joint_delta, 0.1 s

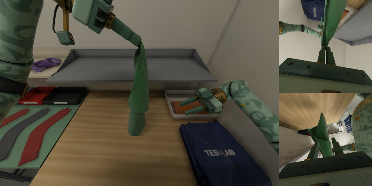R joints 36 52 -20 102 152 -102 -32, 424 -210 283, -10 90 -43, -99 -11 1, 41. L joints 96 27 -41 105 133 -98 28, 413 10 563, 12 -81 -57, 99 11 6, 5. Torso joints 365. Base. Head 0 40. Camera 142 0 611, 76 0 -64, 0 -100 0

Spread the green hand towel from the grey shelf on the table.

L500500500500500500500502 B500500500
